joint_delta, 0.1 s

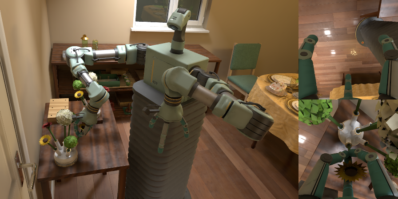R joints 89 30 -111 120 -153 100 -2, 480 -155 159, 35 -17 -92, -40 -92 2, 2, tips 0 -6 145, 9 3 145, -10 4 145. L joints 103 62 -78 129 -118 131 -67, 354 282 378, 0 0 -100, 0 -100 0, 142, tips 0 82 147, 71 -41 147, -71 -41 147. Torso joints 441. Base. Camera 930 727 940, -62 -60 -50, -73 67 10

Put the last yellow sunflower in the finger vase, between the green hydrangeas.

R497501499497498496500498t500503498i495499497m505497497 B500500500
